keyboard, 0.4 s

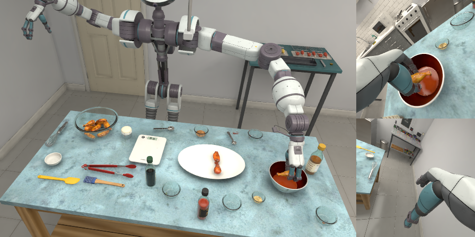R -861 610 1648, 0 100 -1, -54 -1 -84, 119, tips 21 -14 152, 30 130 154, 6 130 155. L 574 981 860, 8 100 2, 4 -2 100, 31, tips 21 -33 153, 30 -84 154, 6 -83 154. Base. Camera 1060, 2 61 79, 100 -3 0

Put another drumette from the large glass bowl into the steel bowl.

L> f41 j1 x15
